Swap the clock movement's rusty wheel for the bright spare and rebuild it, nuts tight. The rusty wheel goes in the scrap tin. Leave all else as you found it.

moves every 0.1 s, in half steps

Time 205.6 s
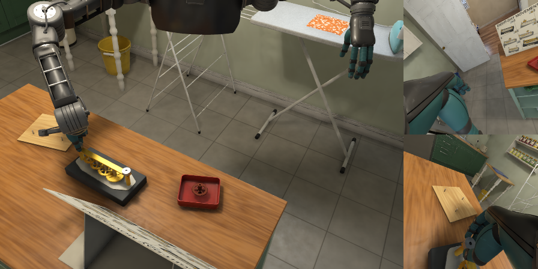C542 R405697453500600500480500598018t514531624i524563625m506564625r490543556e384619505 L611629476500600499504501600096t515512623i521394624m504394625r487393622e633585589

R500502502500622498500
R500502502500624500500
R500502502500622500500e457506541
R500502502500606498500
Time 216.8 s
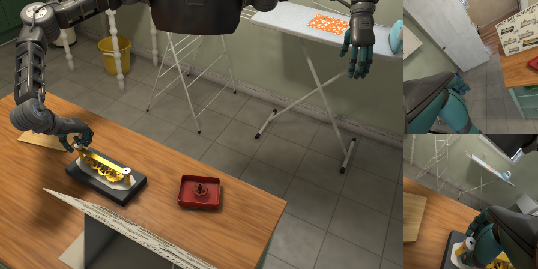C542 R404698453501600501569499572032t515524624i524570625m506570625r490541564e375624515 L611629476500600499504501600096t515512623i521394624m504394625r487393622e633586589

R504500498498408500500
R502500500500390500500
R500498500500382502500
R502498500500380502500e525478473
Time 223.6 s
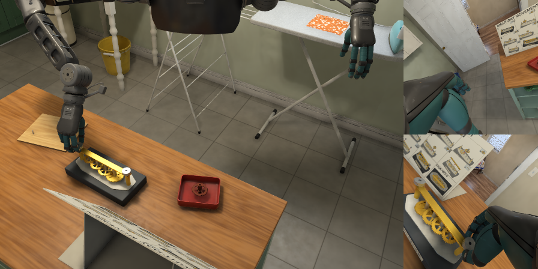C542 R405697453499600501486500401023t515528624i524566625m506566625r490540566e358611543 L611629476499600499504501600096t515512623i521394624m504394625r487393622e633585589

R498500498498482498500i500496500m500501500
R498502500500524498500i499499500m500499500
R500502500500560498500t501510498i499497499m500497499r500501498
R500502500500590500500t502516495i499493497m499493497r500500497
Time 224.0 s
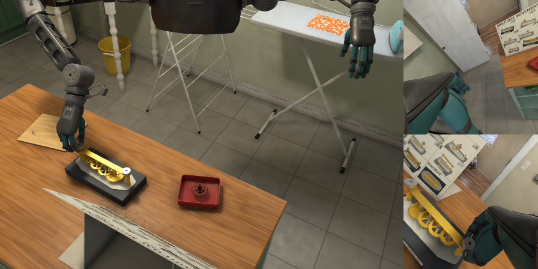C542 R405698454501600500463501407020t514530624i524564625m506565625r490541565e359612542 L611629476500600499504501600096t515512623i521394624m504394625r487393622e633585589

R500500498500608500500t502516495m499493497r500500497
R500500496502618502500t503516495i498491498m500492498r500500497e548504399
R498498496502620502500i498491498r500500497
R498498498502620502500t503516495m500493498r500500497e562506407
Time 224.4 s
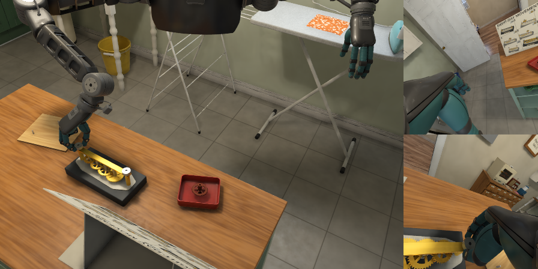C542 R405698453501600500407501463018t514530624i524563625m506563625r490540561e367613524 L611629476500600500504500600096t515512623i521394624m504394625r487393622e633585589

R500500498500620502500t503517495r500500497
R500498498500620502500e559510431
R498500498502620500500t504517495r500501498
R498500498502620500500
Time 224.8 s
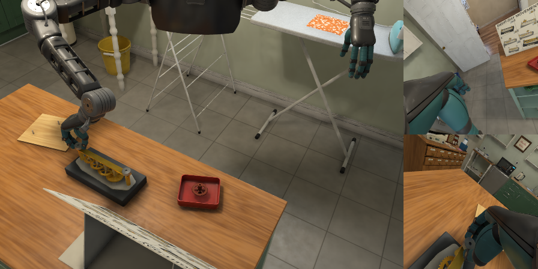C542 R405698453500600500410500545018t514530624i524563625m506563625r490541558e378615510 L611629476500600499504501600096t515512623i521394624m504394625r487393622e633585589

R498500498502620500500e536522468
R498500498502620500500r500501499
R498498498500620500500
R498500500500618500500
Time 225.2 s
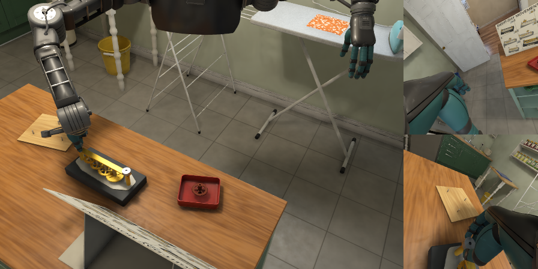C542 R405698453500600500474500596018t514530624i524563625m506563625r490542557e384620506 L611629476500600499504501600096t515512623i521394624m504394625r487393622e633585589

R498500500500618500500r500501499
R498500500500620500500
R498500500500618498500
R498500500500604498500e459502541
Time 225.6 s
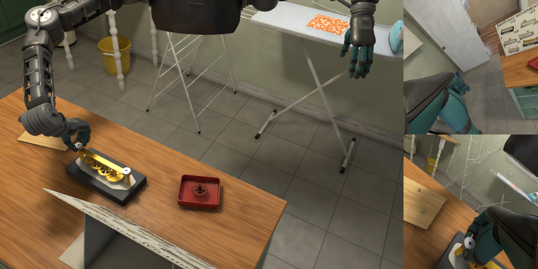C542 R405698453500600501552500585018t514530624i524563625m506563625r490543556e380624510 L611629476500600499504501600096t515512623i521394624m504394625r487393622e633585589

R498498500500584498500t503513496i499494498m500495498
R498498500500550498500t501504499i500498499m500498499
R498500500500522498500t500499500i500501500m500501500
Rt500497500i500503500m500503500
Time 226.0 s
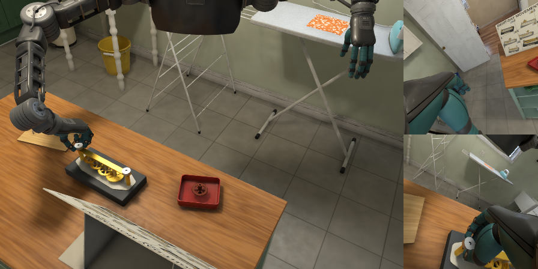C542 R405698453500600501576499565021t513529624i524565625m506565625r490543556e374624516 L611629476500600499504501600096t515512623i521394624m504394625r487393622e633585589

Rt501495500i500505500m500504500
hold
Rm500502500r500499502
R500500500500496500500m500502500r500499505
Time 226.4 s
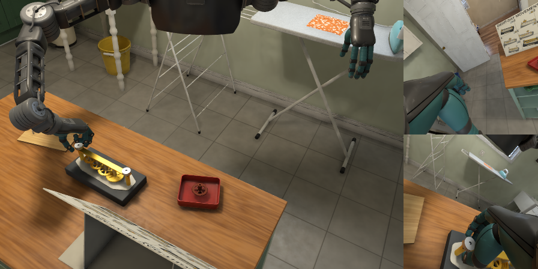C542 R404698453501600501576499565029t514525624i524569625m506568625r490542557e374624516 L611629476500600499504501600096t515512623i521394624m504394625r487393622e633585589

R500500500500470500500r500499505
R502500498500440500500r500499506
R504498498500410500500r500499505
R502500500500392502500r500499504
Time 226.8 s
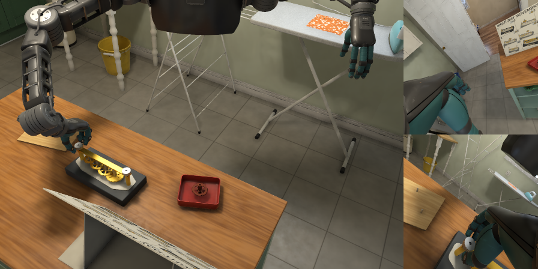C542 R405698453501600501537499593030t514525624i524569625m506570625r490541564e379624510 L611629476500600499504501600096t515512623i521394624m504394625r487393622e633585589

R502500500500384502500
R502500500500384500500e521478478
R502498500500384500500
R500498500500382502500t501499500
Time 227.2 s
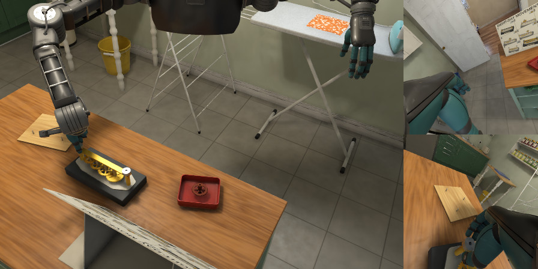C542 R405698453500600500457500590030t514525624i524569625m506570625r490540566e384620506 L611629476500600499504501600096t515512623i521394624m504394625r487393622e633585589

R500500500500382502500
R500500500500384500500
R500500502500386500500
R502500502500384500500
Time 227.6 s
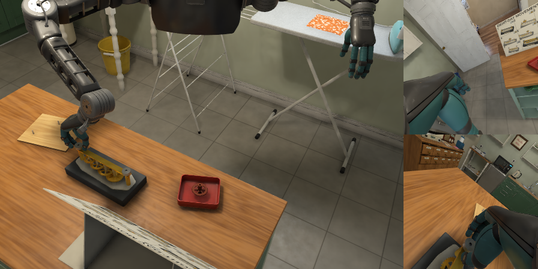C542 R405698453500600500404500529031t515524624i524569625m506570625r490540566e379615509 L611629476499600499504501600096t515512623i521394624m504394625r487393622e633585589

R500500502500384500500e454472549
R500500502500384500500
R498500502500384500500
R500500502500384500500
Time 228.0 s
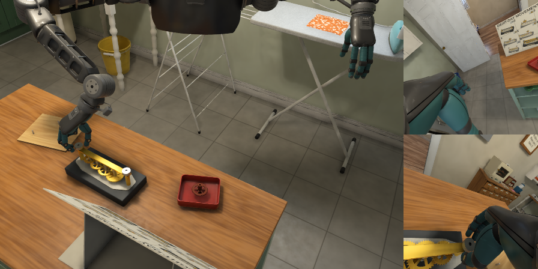C542 R405698453500600501414500448031t515524624i524569625m506570625r490540566e369611521 L611629476499600499504501600096t515512623i521394624m504394625r487393622e633585589

R498500502500384498500
R498500500498386498500t500504500i500496500m500496500
R496498500498400498500
R496498500498420498500i500496500m500496500
